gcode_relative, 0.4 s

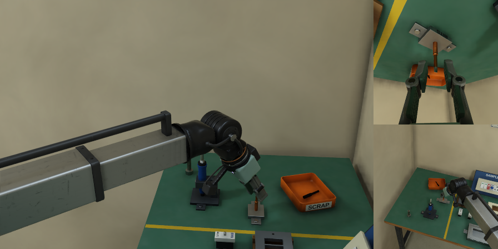R 635 -683 868, 32 -38 -87, 76 65 0, 26. Camera -247 -640 1459, 90 13 -42, 13 -99 -3

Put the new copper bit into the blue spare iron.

G91 G1 X-0.3 Y0.0 Z-2.9 A-0.2 B0.0 C0.2 S26.0
